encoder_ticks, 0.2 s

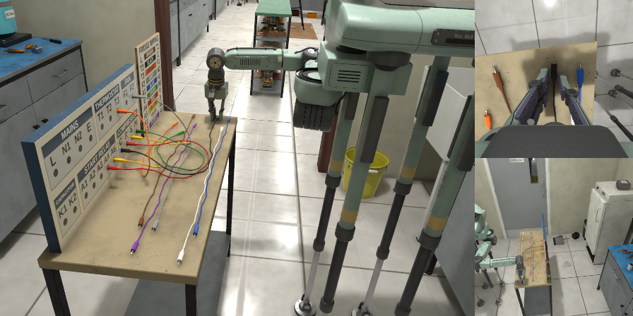R joints 99 97 -91 104 89 -89 102, 561 -398 801, -2 -14 -99, -99 12 0, 18. Torso joints 595. Base. Camera 364 1019 1410, 6 -87 -49, -99 -10 4
3178,3151,1014,3233,3057,1035,3206,18,595,0,0,2048

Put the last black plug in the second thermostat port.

3178,3150,1013,3234,3055,1036,3206,0,595,0,0,2048
